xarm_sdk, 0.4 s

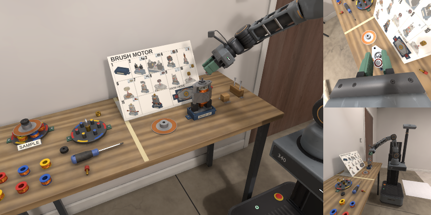R 281 -407 227, 73 -25 -63, -34 -94 -2, 24. Base. Camera 777 345 634, -29 -78 -56, -92 39 -6
arm.set_servo_cartesian([281.1, -406.8, 227.5, -178.4, -50.8, -21.1])
arm.set_gripper_position(216)
base.move(0.0, 0.0, 0.0)

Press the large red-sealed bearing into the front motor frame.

arm.set_servo_cartesian([304.6, -413.9, 213.0, -178.4, -50.8, -21.1])
arm.set_gripper_position(0)
